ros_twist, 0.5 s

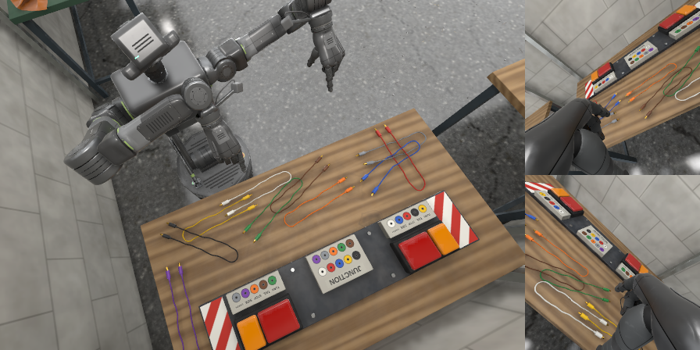R 428 81 1097, 0 0 -100, 100 0 0, 72, tips 15 -12 123, 15 105 124, 6 43 74, -10 39 67, -21 38 61. L 354 451 1138, 0 0 -100, -100 0 0, 72, tips 15 12 123, 15 -105 124, 6 -44 75, -10 -40 66, -21 -39 59. Base. Camera 736 26 1781, -28 13 -95, 52 85 -4

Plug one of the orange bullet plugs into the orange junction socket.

right_twist: {linear: {x: 0.005, y: 0.001, z: -0.002}, angular: {x: 0.00, y: 0.00, z: 0.00}}
right_gripper: {position: 0.072}
right_thumb: {thumb_x: 0.000, thumb_y: 0.000, thumb_z: 0.000}
right_index: {index_x: 0.000, index_y: 0.000, index_z: 0.000}
right_middle: {middle_x: 0.000, middle_y: 0.000, middle_z: 0.000}
right_ring: {ring_x: 0.000, ring_y: 0.002, ring_z: -0.001}
right_little: {little_x: 0.000, little_y: 0.000, little_z: 0.000}
left_twist: {linear: {x: 0.005, y: 0.001, z: -0.002}, angular: {x: 0.00, y: 0.00, z: 0.00}}
left_gripper: {position: 0.072}
left_thumb: {thumb_x: 0.000, thumb_y: 0.000, thumb_z: 0.000}
left_index: {index_x: 0.000, index_y: 0.000, index_z: 0.000}
left_middle: {middle_x: 0.000, middle_y: 0.000, middle_z: 0.000}
left_ring: {ring_x: 0.000, ring_y: 0.000, ring_z: 0.000}
left_little: {little_x: 0.000, little_y: 0.000, little_z: 0.000}
cmd_vel: {linear: {x: 0.234, y: 0.127}, angular: {z: 0.403}}
